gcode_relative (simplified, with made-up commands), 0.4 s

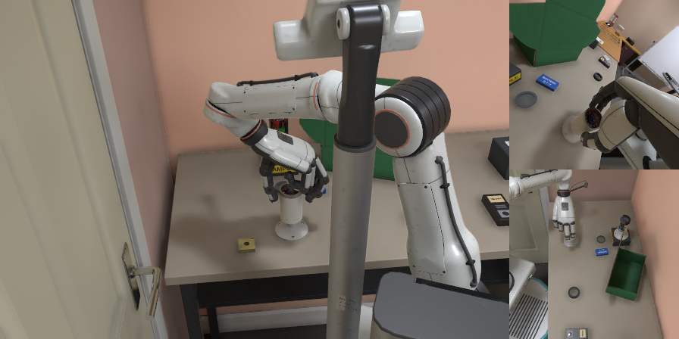R 324 370 118, 0 -1 -100, 42 -91 0, 63, tips 21 24 177, 34 108 178, 9 108 178, -14 59 91, -31 56 84. Base. Camera -612 58 854, 76 33 -56, 36 -93 -5

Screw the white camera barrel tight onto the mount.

G91 G1 X1.3 Y0.7 Z1.0 A-0.1 B0.6 C46.5 S62.5
M100 (ring) 0.0 -1.0 1.4
